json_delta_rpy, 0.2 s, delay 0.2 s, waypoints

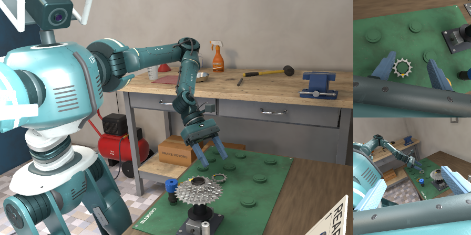R 266 -288 389, 32 93 -19, 94 -34 -6, 110. L 445 174 83, 62 -33 -71, -48 -88 -1, 63. Base. Camera 792 -633 536, -47 82 -33, 88 48 -7

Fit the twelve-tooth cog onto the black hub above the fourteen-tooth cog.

{"right": {"position": {"x": 0.3, "y": -0.4, "z": -0.2}}, "left": {"position": {"x": -3.7, "y": 18.5, "z": -31.1}, "rotation": {"roll": 0.4, "pitch": 0.4, "yaw": -1.0}}, "base": {"forward": -0.6, "left": 0.3, "turn_left": 0.0}}
